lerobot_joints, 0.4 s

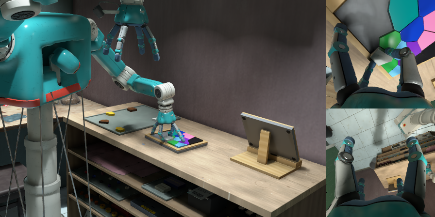R joints 108 59 -81 69 -69 105 124, 523 -294 504, 0 0 -100, 0 100 0, 126, tips 0 -73 123, 72 0 123, 0 72 123, -72 0 123. L joints 17 41 -28 100 -143 93 105, 407 352 37, 8 9 -99, 29 95 11, 32, tips 0 22 123, 83 0 117, 0 -23 123, -88 0 115. Torso joints 579. Base. Camera 985 -1274 676, -33 90 -28, 93 36 5
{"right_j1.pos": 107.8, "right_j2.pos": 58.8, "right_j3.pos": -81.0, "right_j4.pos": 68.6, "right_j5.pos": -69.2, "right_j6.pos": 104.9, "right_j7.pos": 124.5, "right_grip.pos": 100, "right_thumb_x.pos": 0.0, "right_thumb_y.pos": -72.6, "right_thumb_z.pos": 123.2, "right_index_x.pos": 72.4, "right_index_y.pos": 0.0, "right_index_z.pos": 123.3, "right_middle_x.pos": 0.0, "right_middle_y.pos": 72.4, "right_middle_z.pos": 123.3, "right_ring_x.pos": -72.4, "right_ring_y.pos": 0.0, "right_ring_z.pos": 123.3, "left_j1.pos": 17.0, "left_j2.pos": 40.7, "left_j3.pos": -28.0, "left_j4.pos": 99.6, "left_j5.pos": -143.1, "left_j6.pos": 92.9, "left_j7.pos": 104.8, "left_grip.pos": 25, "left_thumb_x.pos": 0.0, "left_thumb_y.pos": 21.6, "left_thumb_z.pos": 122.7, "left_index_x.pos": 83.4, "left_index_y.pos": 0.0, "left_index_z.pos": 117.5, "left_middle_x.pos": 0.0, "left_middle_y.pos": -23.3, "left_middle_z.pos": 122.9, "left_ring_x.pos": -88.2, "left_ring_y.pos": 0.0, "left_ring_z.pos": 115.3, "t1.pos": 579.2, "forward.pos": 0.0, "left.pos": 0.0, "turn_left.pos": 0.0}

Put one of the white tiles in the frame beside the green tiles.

{"right_j1.pos": 107.8, "right_j2.pos": 58.8, "right_j3.pos": -81.0, "right_j4.pos": 68.6, "right_j5.pos": -69.2, "right_j6.pos": 104.9, "right_j7.pos": 124.5, "right_grip.pos": 100, "right_thumb_x.pos": 0.0, "right_thumb_y.pos": -72.5, "right_thumb_z.pos": 123.2, "right_index_x.pos": 72.3, "right_index_y.pos": 0.0, "right_index_z.pos": 123.3, "right_middle_x.pos": 0.0, "right_middle_y.pos": 72.3, "right_middle_z.pos": 123.3, "right_ring_x.pos": -72.3, "right_ring_y.pos": 0.0, "right_ring_z.pos": 123.3, "left_j1.pos": 17.3, "left_j2.pos": 41.1, "left_j3.pos": -27.6, "left_j4.pos": 100.9, "left_j5.pos": -142.5, "left_j6.pos": 94.3, "left_j7.pos": 105.2, "left_grip.pos": 31, "left_thumb_x.pos": 0.0, "left_thumb_y.pos": 25.2, "left_thumb_z.pos": 122.8, "left_index_x.pos": 83.1, "left_index_y.pos": 0.0, "left_index_z.pos": 117.7, "left_middle_x.pos": 0.0, "left_middle_y.pos": -27.9, "left_middle_z.pos": 123.1, "left_ring_x.pos": -89.1, "left_ring_y.pos": 0.0, "left_ring_z.pos": 115.4, "t1.pos": 579.2, "forward.pos": 0.0, "left.pos": 0.1, "turn_left.pos": 0.0}
